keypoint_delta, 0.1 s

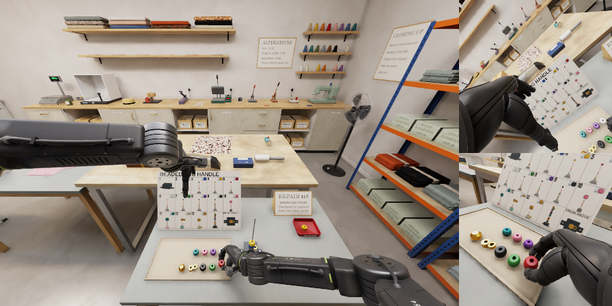R -27 689 304, -49 87 -9, -19 0 98, 20, tips 12 23 104, 20 56 105, 5 56 105, -8 34 52, -17 33 47. L -122 312 355, 0 100 0, 2 0 -100, 81, tips 13 10 103, 18 -89 104, 3 -90 105, -11 -90 102, -24 -88 86. Base. Camera 735, 0 51 86, 100 0 0

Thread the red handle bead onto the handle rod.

R506435503496499514503500486t501513497i499492498m500493497r500500498l500500498 L500500500500500500500500500 B500500500
